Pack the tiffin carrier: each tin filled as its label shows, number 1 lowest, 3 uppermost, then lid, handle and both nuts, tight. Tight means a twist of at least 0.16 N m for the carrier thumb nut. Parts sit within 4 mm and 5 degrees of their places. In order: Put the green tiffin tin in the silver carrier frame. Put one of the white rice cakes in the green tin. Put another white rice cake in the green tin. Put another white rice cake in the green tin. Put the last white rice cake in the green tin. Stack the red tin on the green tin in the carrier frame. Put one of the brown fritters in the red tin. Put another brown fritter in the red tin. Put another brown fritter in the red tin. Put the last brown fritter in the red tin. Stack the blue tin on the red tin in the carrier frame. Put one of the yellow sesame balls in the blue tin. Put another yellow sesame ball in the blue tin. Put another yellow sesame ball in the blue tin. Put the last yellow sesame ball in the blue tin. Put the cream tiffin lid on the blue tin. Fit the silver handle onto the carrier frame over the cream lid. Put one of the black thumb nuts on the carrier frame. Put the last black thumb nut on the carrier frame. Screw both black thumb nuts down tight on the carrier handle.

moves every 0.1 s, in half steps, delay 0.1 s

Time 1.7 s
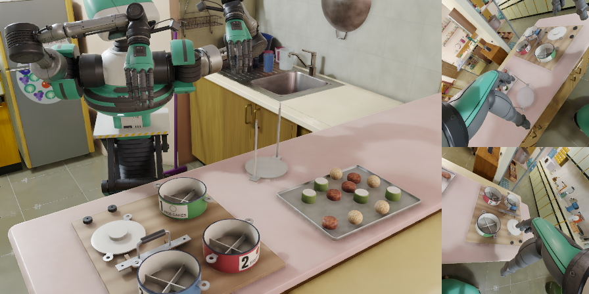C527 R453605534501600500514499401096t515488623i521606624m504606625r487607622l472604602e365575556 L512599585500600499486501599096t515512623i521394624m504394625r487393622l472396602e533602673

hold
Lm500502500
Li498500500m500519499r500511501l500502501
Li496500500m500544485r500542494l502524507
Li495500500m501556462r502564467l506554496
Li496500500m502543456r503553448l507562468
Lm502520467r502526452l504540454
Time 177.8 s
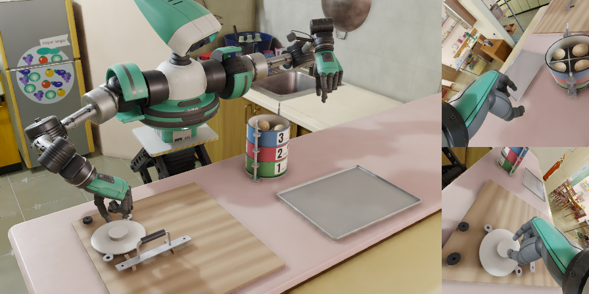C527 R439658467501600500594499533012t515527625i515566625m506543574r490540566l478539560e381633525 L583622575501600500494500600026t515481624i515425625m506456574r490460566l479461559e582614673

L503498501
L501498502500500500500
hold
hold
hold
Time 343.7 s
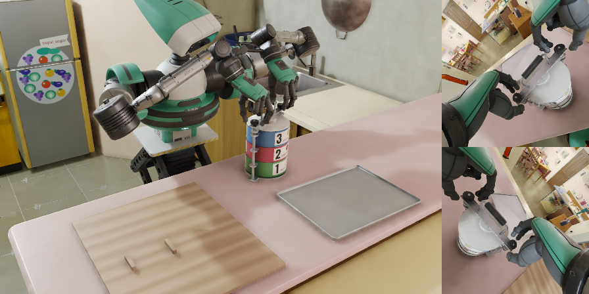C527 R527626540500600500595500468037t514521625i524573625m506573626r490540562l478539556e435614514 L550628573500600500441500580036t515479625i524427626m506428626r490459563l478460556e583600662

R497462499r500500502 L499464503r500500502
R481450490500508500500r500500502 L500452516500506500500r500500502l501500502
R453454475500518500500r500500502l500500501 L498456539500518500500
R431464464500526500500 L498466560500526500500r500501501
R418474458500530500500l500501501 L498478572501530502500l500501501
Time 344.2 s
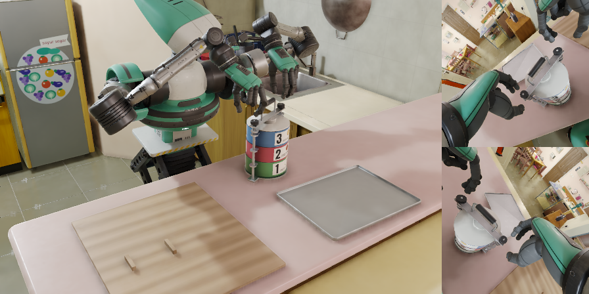C527 R521617537500600500592500460037t514521625i524573625m506573626r490540565l479538559e432610514 L550618579500600500448500585036t515479625i524427626m506428626r490459566l479460559e582600665

R421482458500530500500e433494497 L499486573503532501500
R433486463501526502500e442490502 L500488572502532499500
R451490472501520502500 L501490565500528500500
R467494481499514503500 L500490555501524502500
R482498492498508501500 L498494539503518501500
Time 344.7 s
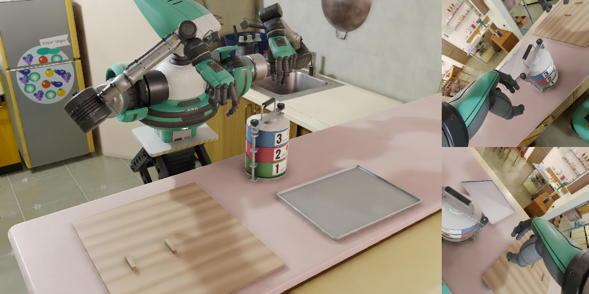C527 R503613527500600500580500440037t514521625i524573625m506573626r490541566l478539559e416609514 L550615597500600499472501596036t515479625i524427626m506428626r490460566l478461560e580616679

R493498495 L500496525503510501500
L500496513501506502500
hold
hold
hold
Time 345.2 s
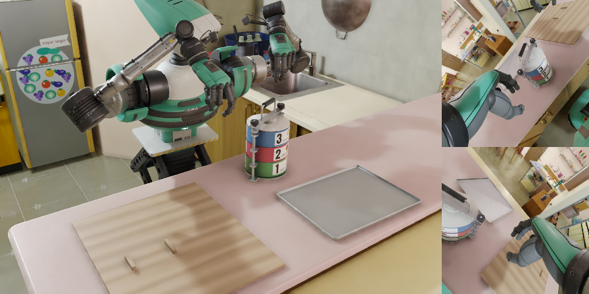C527 R501613526500600500578500438037t514521625i524573625m506573626r490541566l478539559e414609514 L550614602499600500480500598036t515479625i524427626m506428626r490460566l478461560e578621682

hold
hold
hold
hold
hold
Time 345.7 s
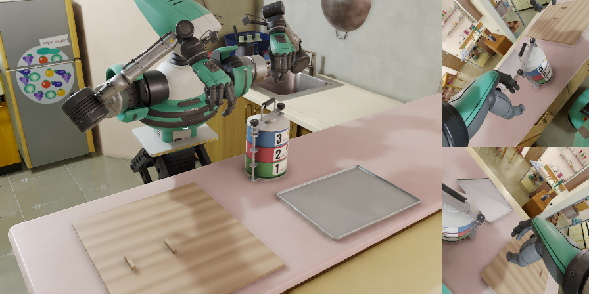C527 R502613526500600500579500438037t514521625i524573625m506573626r490541566l478539559e415609514 L550614602499600500480500598036t515479625i524427626m506428626r490460566l478461560e578621682

hold
hold
hold
hold
hold
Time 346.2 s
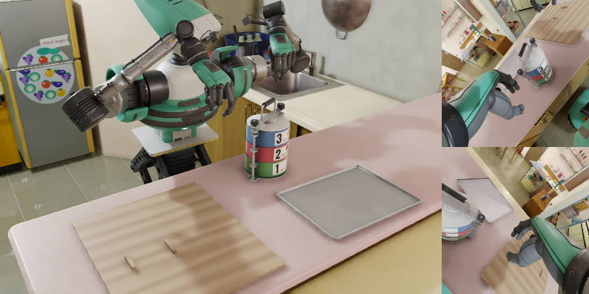C527 R502613526500600500579500438037t514521625i524573625m506573626r490541566l478539559e415609514 L550614602499600500480500598036t515479625i524427626m506428626r490460566l478461560e578621682

done
